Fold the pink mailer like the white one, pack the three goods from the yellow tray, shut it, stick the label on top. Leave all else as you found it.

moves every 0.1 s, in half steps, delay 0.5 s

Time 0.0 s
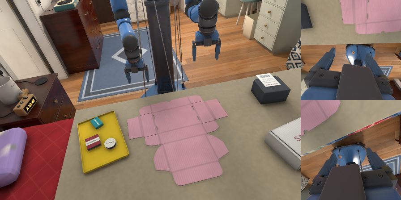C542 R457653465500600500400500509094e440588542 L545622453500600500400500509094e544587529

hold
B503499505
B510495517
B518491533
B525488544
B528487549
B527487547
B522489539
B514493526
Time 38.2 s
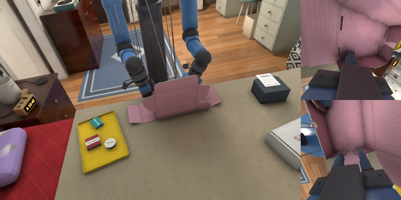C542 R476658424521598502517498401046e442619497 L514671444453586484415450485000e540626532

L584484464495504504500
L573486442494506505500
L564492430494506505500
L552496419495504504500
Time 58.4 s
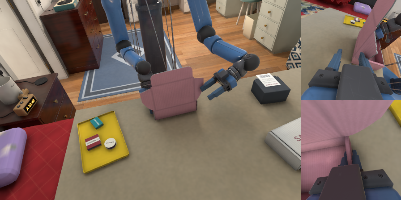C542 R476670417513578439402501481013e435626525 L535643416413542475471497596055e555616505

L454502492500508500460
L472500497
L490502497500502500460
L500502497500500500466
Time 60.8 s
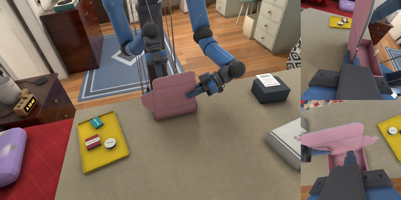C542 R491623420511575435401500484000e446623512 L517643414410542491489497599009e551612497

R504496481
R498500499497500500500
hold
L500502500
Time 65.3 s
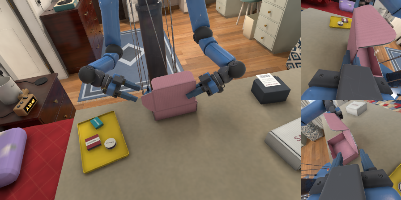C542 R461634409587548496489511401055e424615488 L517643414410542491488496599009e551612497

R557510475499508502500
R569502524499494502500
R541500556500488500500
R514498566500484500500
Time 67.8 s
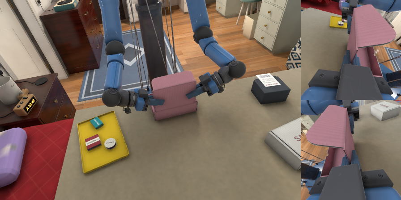C542 R489643408587542525525506403008e435605472 L517643414410542491488496599009e551612497

R500500500500504500540 L499500502497500500540
R502500501500502500540 L498498499499500502540
R500500503500500500538 L500498500500500500535
hold
R500500500
hold
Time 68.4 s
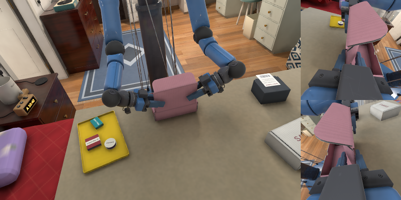C542 R489643408587543525524507403037e435604472 L517643414410542491488497599040e551612497

hold
hold
R488500504500502500500 L511498505500498500500
R457500506496506499500 L540498516498492499500
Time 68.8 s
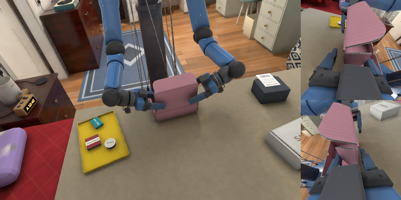C542 R489643408587542524524507403067e435605473 L517643414410542491488497599082e551612497

R431498507492506497500 L565500526497490500500
R425498505494504498500 L575500529497492500500
R424498500496504499500 L577498526498494499500
R422500496 L577500523
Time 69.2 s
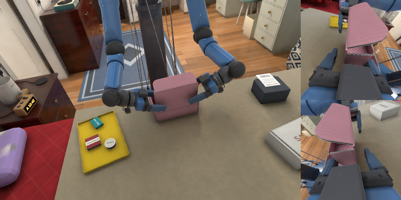C542 R489643408587542524523507403082e435605473 L517643414410542491488497599082e551612497

R422504489502508504497 L563500518
R422508479506526512497 L532500510
R424512473507540517500
R422514472508546520500 L499500502
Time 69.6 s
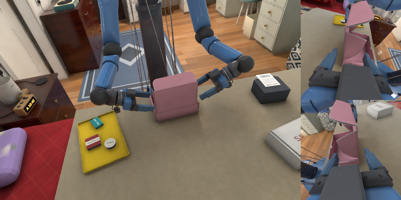C542 R472642409589542518519502402082e427609478 L533643420411542483481499598082e556615504

R420514470509548521500
R420516470511548520500
R422516472511546520500
R420516470509546521500
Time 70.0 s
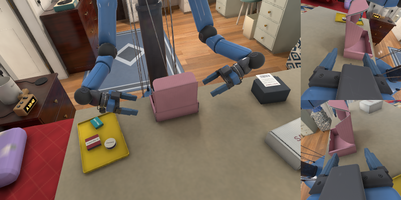C542 R455644405587549504501506400079e421610481 L542643423411542483481499598082e559615504

R419516472509546521500
R418514474509546521500
R415514474509546521500
R417514475509548521500
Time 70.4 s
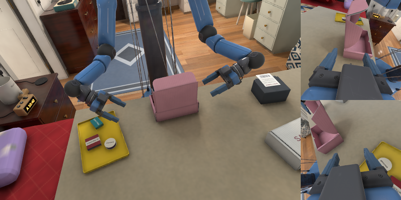C542 R437648398575563478464511407079e418614487 L542643423411542484481498598082e559614504

R417514475509548521500
R416514477509546521500
R428512481507538517500
R463506491503522510500
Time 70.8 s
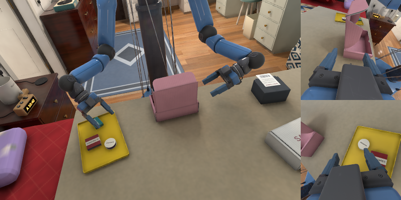C542 R419651392552575460432509427079e416615490 L542643423411542484481498598082e559614504

R491500499
hold
hold
hold
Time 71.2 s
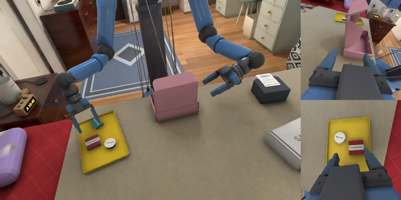C542 R401654387525584452411501454079e415614489 L542643423411542484481498598082e559614504

hold
L500496503
L501494506
hold
hold
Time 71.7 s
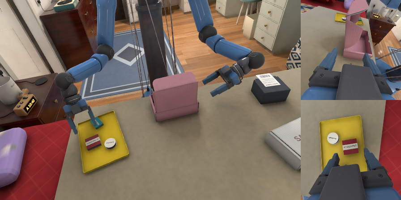C542 R400654387523585452410500457079e415614489 L542643423411542484481498598082e559614504

R500498500
hold
R501502498502500501503
R507518490
R512536479500502500500
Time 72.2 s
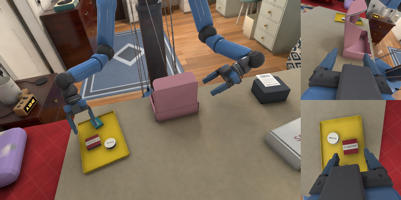C542 R400654387523585452410500457079e415614489 L542643423411542484481498598082e559615505

R515546476500504500500
R515548476500504500500
R511544481
R506540487
R503526495
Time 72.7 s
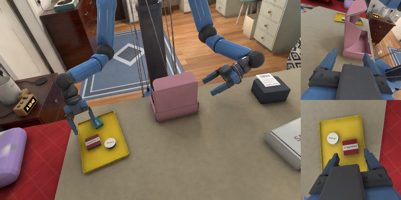C542 R401657385522585452410500457079e416613487 L542643423411542484481498598082e559615505

R501508498
hold
R500498500500500500478
R500500500
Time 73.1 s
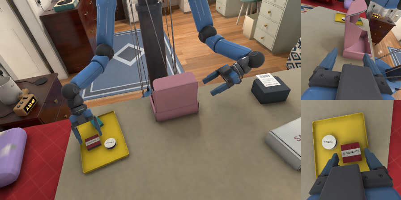C542 R404668380522585452409500459082e416611484 L542643423411542484481498598082e559615505

hold
hold
hold
hold
hold
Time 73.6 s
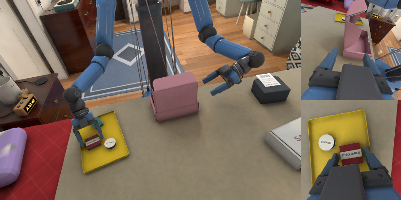C542 R404670380522585452409500459082e416611483 L542643423411542484481498598082e559615505

hold
R508464516500502500500
R521432532
R544440549500506500500
R565460561500508500500
R577474567500510500500
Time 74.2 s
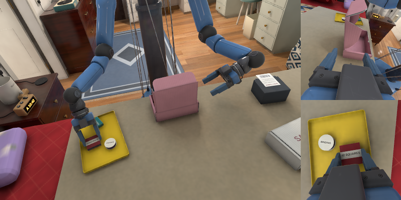C542 R404670380522585452409500459062e416611483 L542643423411542484481498598082e559615505

R582482568500510500500
R582484568501510498500
R583484569500510497500
R583484569498510499500
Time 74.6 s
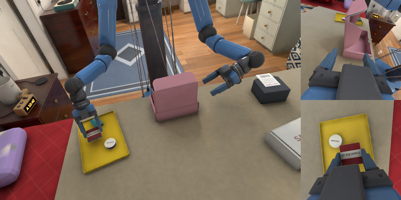C542 R411659388520585451407500462062e422618495 L542643423411542484481498598082e559615505

R583482569500510500500
R583482566501508498500
R585486563501508498500
R588488555500508500500
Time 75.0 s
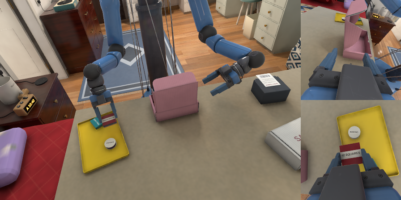C542 R428654403516585450405500470062e430624511 L542643423411542484481498598082e559615505

R593490549500506500500
R596492541
R600496532501502498500
R606498524
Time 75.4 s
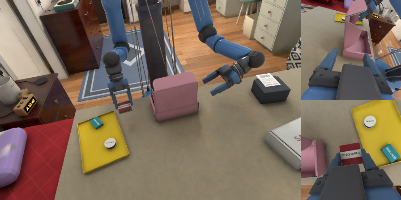C542 R447651418512585448403500477062e433626525 L542643423411542484481498598082e559615505

R608500520
R608500518
R606502517
R598508514
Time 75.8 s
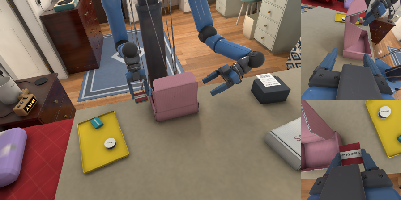C542 R467649428509585448402499481062e434626528 L542643423411542484481498598082e559615505

R587514508
R568530494
R547546482
R526562470
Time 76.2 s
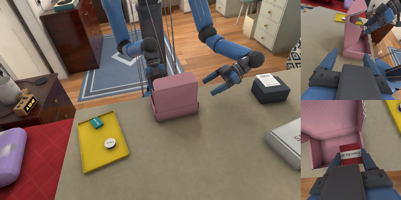C542 R488649432509585448402500482062e438626523 L542643423411542484481498598082e559615505

R511570464
R503560472
R502542484500500500510
R500524493
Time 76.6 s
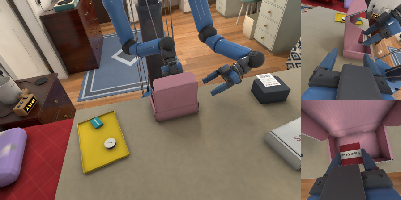C542 R509654433509585448402500482062e448624516 L542643423411542484481498598082e559615505

R498512499
hold
hold
hold
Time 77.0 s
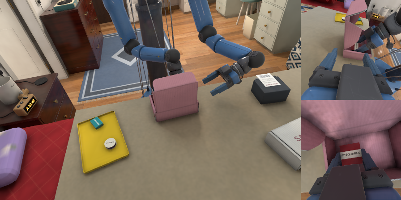C542 R512668426509585448402500482062e450623513 L542643423411542484481498598082e559615505

hold
hold
hold
hold
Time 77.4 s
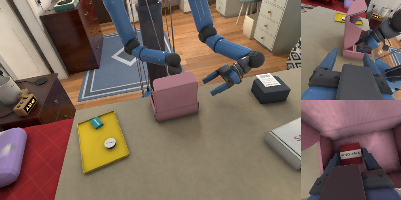C542 R512670426509585448402500482072e450623513 L542643423411542484481498598082e559615505

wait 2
R489460512500498500500
R477420523
R463412525
R448424522
R431444510500500500500
R418462501
R408478491
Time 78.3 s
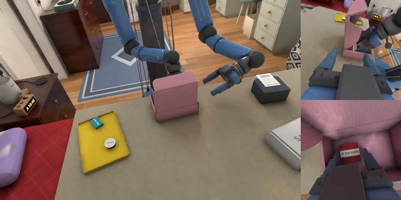C542 R510662428510585448402500481072e448624515 L542643423411542484481498598082e559615505

R403490485
R401494484
R400494485500500500500
R400496485500498500500
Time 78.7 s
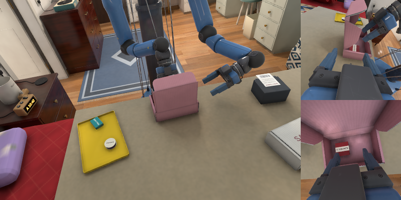C542 R495649431510585448402500481072e442625520 L542643423411542484481498598082e559615505

R401498484499494502488
R403502485499492502500
R404504483499490502500
R403508485500486500500
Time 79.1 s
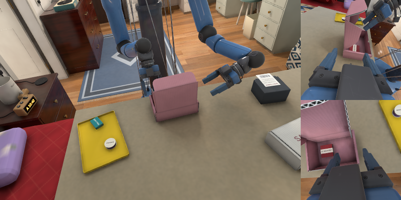C542 R473647428511585449402501480072e435626525 L542643423411542484481498598082e559615505

R403510485500482500500
R404512486499480502500
R404512486500480503500
R403512488502480501500
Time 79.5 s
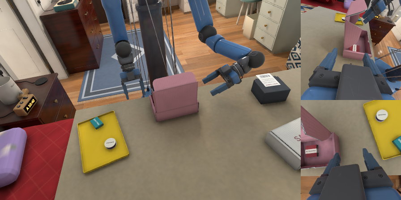C542 R452647424514585449403500474072e433626528 L542643423411542484481498598082e559615505

R404512486500480500500
R404512486499478502500
R403512488500478503500
R403512488500480503500
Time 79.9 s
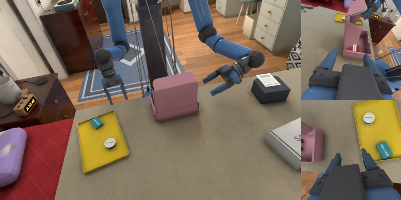C542 R430650421522585452408500460060e431626523 L542643423411542484481498598082e559615505

R410512488500482500500
R446506493500488500500
hold
hold
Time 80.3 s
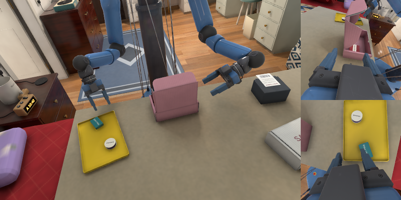C542 R408653418529585456417500445060e424624513 L542643423411542484481498598082e559615505

hold
R500500500
hold
R505512493500500500505
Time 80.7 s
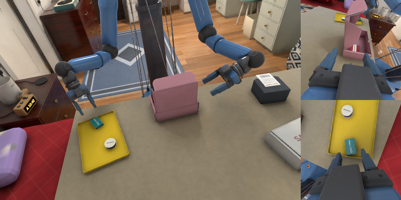C542 R396654416534585459422500437060e417622507 L542643423411542484481498598082e559615505

R516530484
R522542479500498500500
R525546476
R521546478500498500500
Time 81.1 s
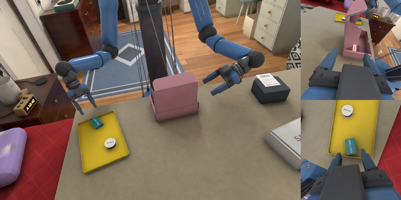C542 R396654416533585459422500437060e417622507 L542643423411542484481498598082e559615505

R512544486
R505534493
R502514497
hold
